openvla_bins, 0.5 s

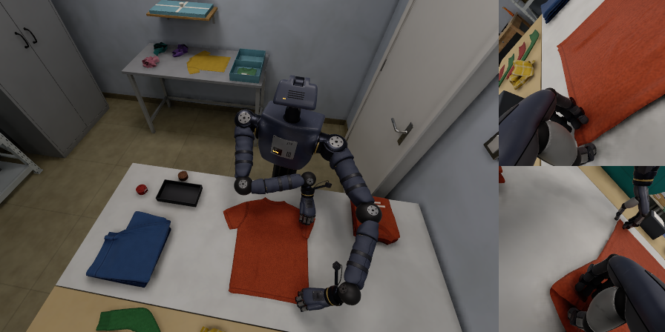R 298 267 1185, -2 63 78, 4 78 -63, 26, tips 15 26 124, 21 67 125, 4 68 125, -13 68 122, -27 70 109. L 242 557 958, -2 68 74, 100 7 -4, 30, tips 15 -24 124, 21 -69 126, 4 -69 125, -13 -69 122, -27 -72 109. Base. Camera 1908, 2 -63 -78

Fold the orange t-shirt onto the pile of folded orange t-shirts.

128 128 129 128 128 128 44 128 132 128 128 125 128 128 124 128 128 123 128 128 125 128 128 129 128 128 128 128 56 128 125 128 128 132 128 128 132 128 128 132 128 128 132 128 128 128 128
